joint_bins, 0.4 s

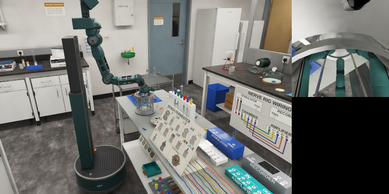R joints 13 8 90 27 -69 131, 477 -53 106, 0 -4 -100, -85 -52 2, 28, tips 0 -21 150, 20 11 151, -20 12 151. Torso joints 836. Base. Camera 252 -1790 875, 12 92 -38, 99 -14 -2

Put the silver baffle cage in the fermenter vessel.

128 128 127 128 128 128 8 128 164 129 99 111 129 157 112 130 128 128 128 128
